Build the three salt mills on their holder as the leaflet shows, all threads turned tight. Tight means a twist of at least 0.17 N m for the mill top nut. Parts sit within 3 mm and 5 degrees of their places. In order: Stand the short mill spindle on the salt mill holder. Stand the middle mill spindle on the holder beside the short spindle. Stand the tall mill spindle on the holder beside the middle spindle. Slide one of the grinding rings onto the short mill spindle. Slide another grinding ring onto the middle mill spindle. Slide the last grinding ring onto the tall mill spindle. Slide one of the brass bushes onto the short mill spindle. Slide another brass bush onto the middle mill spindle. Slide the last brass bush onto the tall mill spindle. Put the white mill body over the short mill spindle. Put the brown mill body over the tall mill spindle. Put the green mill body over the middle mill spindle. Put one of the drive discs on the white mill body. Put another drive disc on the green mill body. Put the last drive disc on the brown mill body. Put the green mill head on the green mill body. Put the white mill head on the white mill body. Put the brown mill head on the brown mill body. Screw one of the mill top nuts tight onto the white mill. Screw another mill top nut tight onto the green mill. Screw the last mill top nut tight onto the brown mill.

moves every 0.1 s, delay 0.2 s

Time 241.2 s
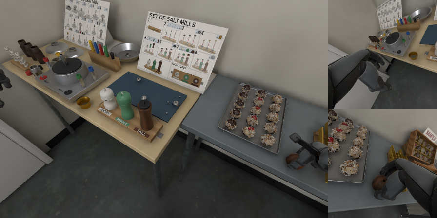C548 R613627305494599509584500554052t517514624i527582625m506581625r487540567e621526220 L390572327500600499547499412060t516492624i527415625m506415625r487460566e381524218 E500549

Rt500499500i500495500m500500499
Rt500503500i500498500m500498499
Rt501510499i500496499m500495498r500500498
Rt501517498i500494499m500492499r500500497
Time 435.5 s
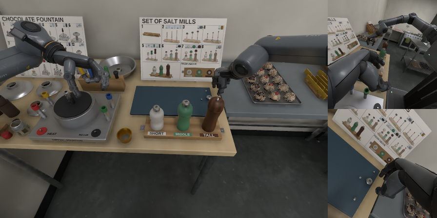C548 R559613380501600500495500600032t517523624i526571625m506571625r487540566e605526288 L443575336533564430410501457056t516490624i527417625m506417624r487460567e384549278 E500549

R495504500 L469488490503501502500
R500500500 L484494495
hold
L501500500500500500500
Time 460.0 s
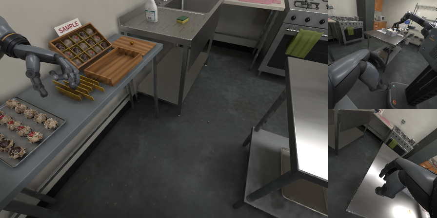C548 R622571311499600500551500586032t517523624i526571624m506571625r487540566e616541200 L427570331531569434410500457056t516490624i527417625m506417624r487460567e378543263 E500549

R501501500 B576497471
B575498472
B575498471
B575497471
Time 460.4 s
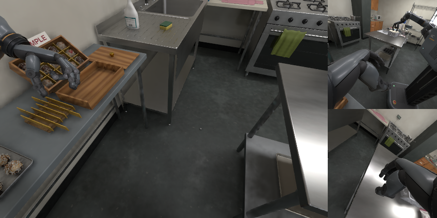C548 R622571311499600500551500586032t517523624i526571624m506571625r487540566e616541199 L427570331531569434410500457056t516490624i527417625m506417624r487460567e378543262 E500549

B574497470
B573497471
B572498474
B571498474
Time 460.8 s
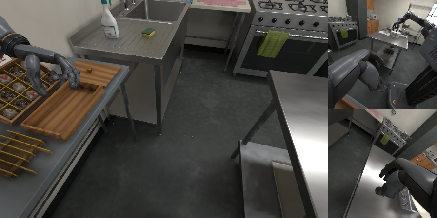C548 R622571311499600500551500586032t517523624i526571624m506571625r487540566e616541199 L427570331531569434410500457056t516490624i527417625m506417624r487460567e379543263 E500549

B570498474
B568498473
B566498475
B564498476
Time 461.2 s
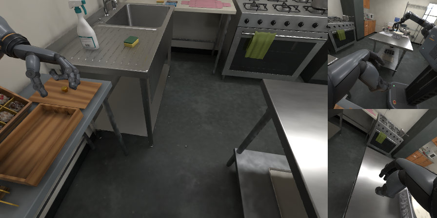C548 R622571311499600500551500586032t517523624i526571624m506571625r487540566e616541200 L427570331531569434410500457056t516490624i527417625m506417624r487460567e379543263 E500549

B561499477
B559499479
B557499479
B554499479
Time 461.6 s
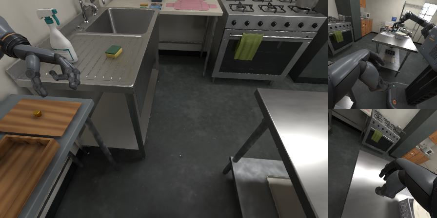C548 R622571311499600500551500586032t517523624i526571624m506571625r487540566e616541200 L427570331531569434410500457056t516490624i527417625m506417624r487460567e378543264 E500549

B551499480
B548499482
Re501505501 B545499483
B542499485
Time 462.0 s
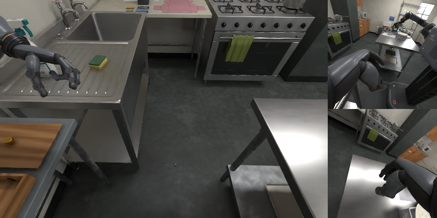C548 R622571311499600500551500586032t517523624i526571624m506571625r487540566e616541200 L427570331531569434410500457056t516490624i527417625m506417624r487460567e379543264 E500549

R500499500 L499499499 B539500486
B535500488
B531500488
B528500488
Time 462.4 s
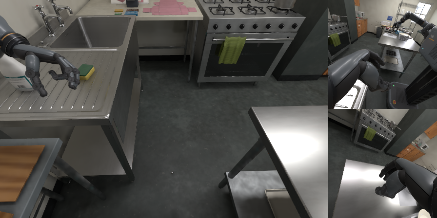C548 R622571311499600500551500586032t517523624i526571624m506571625r487540566e616542201 L427570331531569434410500457056t516490624i527417625m506417624r487460567e379543266 E500549

R500500498 B524500490
B520500492
L500500499 B517500493
B513500494
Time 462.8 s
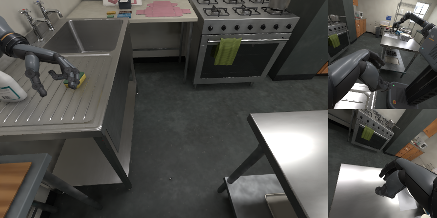C548 R622571311499600500551500586032t517523624i526571624m506571625r487540566e616542202 L427570331531569434410500457056t516490624i527417625m506417624r487460567e379543266 E500549

B509500495
B505500496
B502500498
B500500504
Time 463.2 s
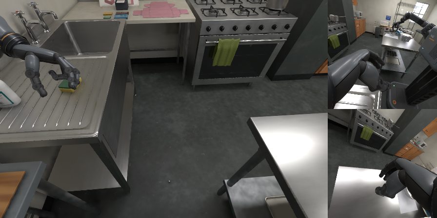C548 R622571311499600500551500586032t517523624i526571624m506571625r487540566e616542202 L427570331531569434410500457056t516490624i527417625m506417624r487460567e379543267 E500549

B500500513
B500500523
B500500532
R499499501 L498500500 B500500540
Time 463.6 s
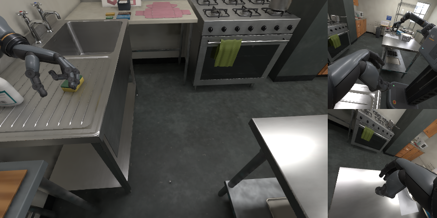C548 R622571311499600501551500586032t517523624i526571624m506571625r487540566e616542202 L427570331531569434410500457056t516490624i527417625m506417624r487460567e379543269 E500549

R499499501 B500500547
L499500499 B500500554
B500500560
R499500500 B500500565
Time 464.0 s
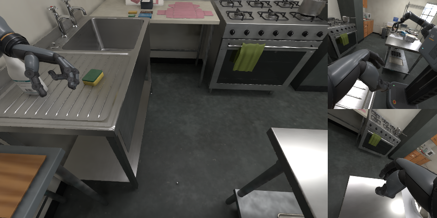C548 R622571311499600500551500586032t517523624i526571624m506571625r487540566e616542201 L427570331531569434410500457056t516490624i527417625m506417624r487460567e380543270 E500549

B500500570
B500500574
R500500500500499500500 L499500499 B500500578
B500500581
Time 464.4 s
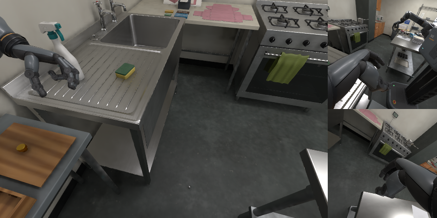C548 R621571312499600500551500586032t517523624i526571624m506571625r487540566e616542200 L427570331531569434410500457056t516490624i527417625m506417624r487460567e380543271 E500549

B500500583
B500500584
B501500583
B501500582
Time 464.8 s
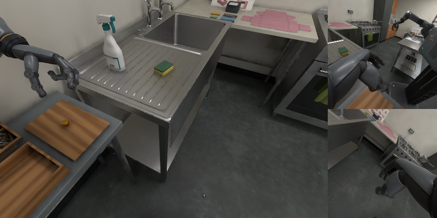C548 R621571312499600500550500587032t517523624i526571624m506571625r487540566e616542199 L427570331531569434410500457056t516490624i527417625m506417624r487460567e380543272 E500549

B500500581
B500500579
B500500574
B500500569
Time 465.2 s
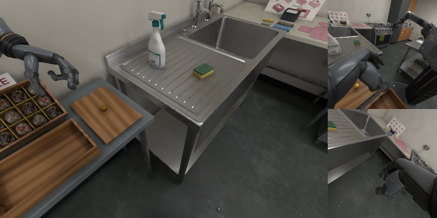C548 R621571312499600500550500587032t517523624i526571624m506571625r487540566e616542199 L427570330531569434410500457056t516490624i527417625m506417624r487460567e380542271 E500549

B500500564
B500500559
L501500500 B500500553
B500500545
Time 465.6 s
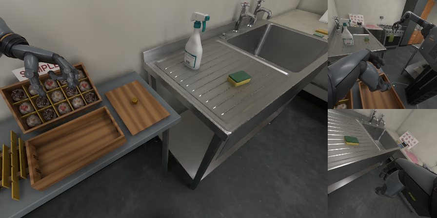C548 R621571312499600500550500587032t517523624i526571624m506571625r487540566e616542201 L427570331531569434410500457056t516490624i527417625m506417624r487460567e380543270 E500549

R500500499 B500500537
R501500499 L501499500 B500500529
B501500522
R501500499 B501500514
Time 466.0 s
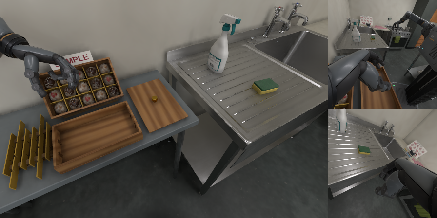C548 R621571311499600500550500587032t517523624i526571624m506571625r487540566e617542202 L427570331531569434410500457056t516490624i527417625m506417624r487460567e380543269 E500549

R501500499500501500500 L501500501
hold
L501500500
hold
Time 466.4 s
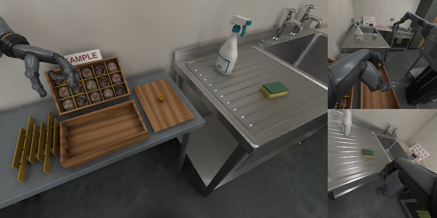C548 R622571311499600500551500586032t517523624i526571624m506571625r487540566e616542203 L427570331531569434410500457056t516490624i527417625m506417624r487460567e379543268 E500549

hold
hold
R508502500500504500500 L489502497500497501500
R518505501500508500500 L476505493500493501500
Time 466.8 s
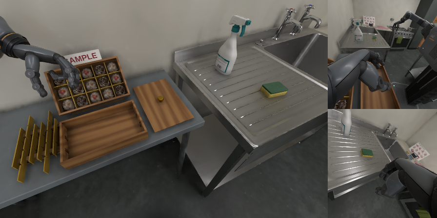C548 R622571311499600500551500586032t517523624i526571624m506571625r487540566e616542203 L427570331531569434410500457056t516490624i527417625m506417624r487460567e379543268 E500549

R528508501500512500500 L463507488501489502500
R534510501500516500500e503494506 L454509485501487503500
R538511500500518499500e504496508 L449510484500486503500
R539511499500518499500e504496508 L448510484500485503500
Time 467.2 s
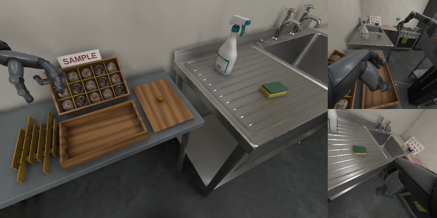C548 R631574312499600500563501578032t517523624i526571624m506571625r487540566e617540204 L415572327537570439416499446056t516490624i527417625m506417624r487460567e376540261 E500549

R539511498500518499500e504494509 L449510484500485503500
R539512495500518500500e503494507 L450510481500485503500
R538511492500518500500e503496507 L452510477501485503500
R537511490500518499500e503496508 L454510473501486504500
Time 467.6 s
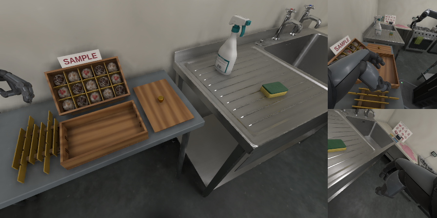C548 R648579311499600500581501558032t517523624i526571624m506571625r487540566e618538207 L393577321547572449430496429056t516490624i527417625m506417624r487460567e375534248 E500549

R535511488500518499500e503496508 L458510468500486504500
R535511486500518499500e502495506 L461511464500486503500
R534511484500518499500e502496506 L462510462500486503500
R533511482500518499500e502499505 L463510461500486503500
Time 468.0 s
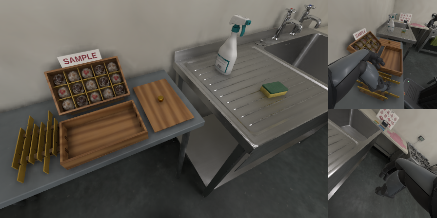C548 R664584307498600501594501534032t517523624i526571624m506571625r487540566e620536210 L374581309554575461448493415056t516490624i527417625m506417624r487460567e377526237 E500549

R531511480500518500500 L464510461500486503500
R530511479499518500500 L465510460500486503500
R529511478499518499500 L468510457500486503500
R527511478500517499500 L472510455500487503500
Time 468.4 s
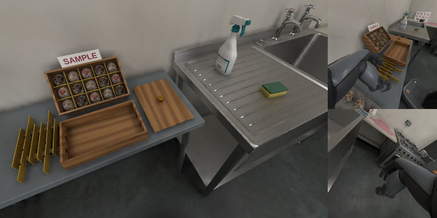C548 R678589299498600501600502507032t517523624i526571624m506571625r487540566e621535213 L358586292558577474468492405056t516490624i527417625m506417624r487460567e381518230 E500549

R521509481500514499500 L477510452500487503500
R515506486500510500500 L481510450500486503500e509491485
R508503493500505500500 L485510448500486503500
L488510448500487502500
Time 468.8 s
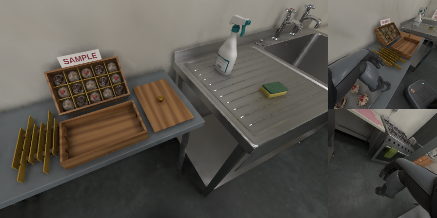C548 R689593290499600501599501483032t517523624i526571624m506571625r487540566e621533216 L346590272559580487490492401056t516490624i527417625m506417624r487460567e384514225 E500549

L487509448500487503500
L488510448500487503500
L491510447500487502500e502498499
L495510447500487502500e499498508
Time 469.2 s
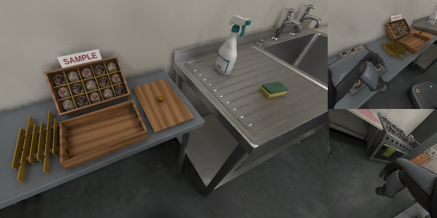C548 R690594289499600501598501481032t517523624i526571624m506571625r487540566e622533216 L340594250557582500511493401056t516490624i527417625m506417624r487460567e387511219 E500549

Re500504499 L500510447500486503500e497499513
L505511448500486503500e494503515
L510510448500487502500e491508515
L513510448500487502500e487514515
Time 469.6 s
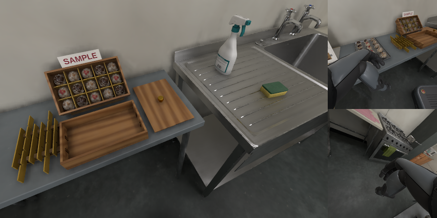C548 R690593289499600501598501481032t517523624i526571624m506571625r487540566e622533216 L339599227552585513532495405056t516490624i527417625m506417624r487460567e387510222 E500549

L514510448500487502500e484523513
L514511448500487502500e481533510
R500499500 L515511449500487502500e480541504
L514510451500487502500e483544496
